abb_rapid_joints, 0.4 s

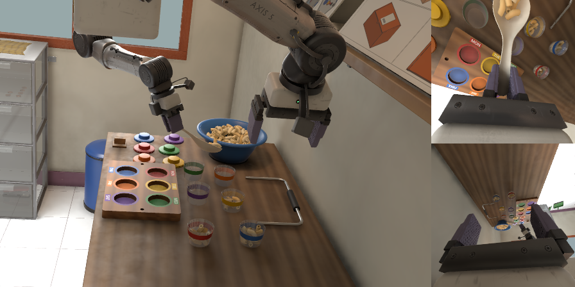R joints 46 113 -70 123 113 -60 -84, 255 -507 472, 2 31 -95, -100 7 0, 94. L joints -17 38 -50 134 -8 -77 82, 202 147 214, 39 -11 -92, 30 -93 23, 18. Torso joints 629. Base. Camera -79 -1245 775, 26 88 -39, 96 -23 13
T_ROB_R: MoveAbsJ [46.0,113.5,-69.9,122.9,112.8,-60.3,-83.6], vmax, fine, tool0;
T_ROB_R: g_MoveTo 94.0;
T_ROB_L: MoveAbsJ [-17.2,38.0,-50.2,133.6,-8.2,-76.5,81.6], vmax, fine, tool0;
T_ROB_L: g_MoveTo 18.1;
Set_torso [629.5];
Set_base [0.0,0.0,0.0];

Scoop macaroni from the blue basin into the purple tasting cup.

T_ROB_R: MoveAbsJ [46.0,113.4,-69.9,122.9,112.8,-60.3,-83.6], vmax, fine, tool0;
T_ROB_L: MoveAbsJ [-18.3,31.2,-54.7,130.3,-9.5,-76.1,81.8], vmax, fine, tool0;
T_ROB_L: g_MoveTo 0.0;
